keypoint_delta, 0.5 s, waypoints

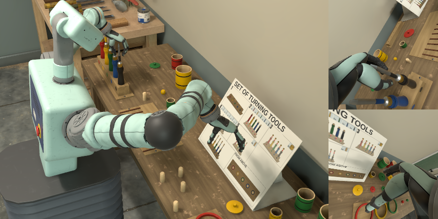R 191 880 1043, 0 100 0, 96 0 -27, 81, tips 13 -10 103, 18 89 104, 3 90 105. L -207 930 1741, 1 100 2, -100 1 -4, 24, tips 13 -21 104, 20 -58 105, 5 -58 105. Base. Camera 1146, 0 58 81, 100 0 0

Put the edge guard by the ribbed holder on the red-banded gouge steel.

R499501499501499500501499501 L514441492491500492505500504t500504500i500497501m500497500 B500499500
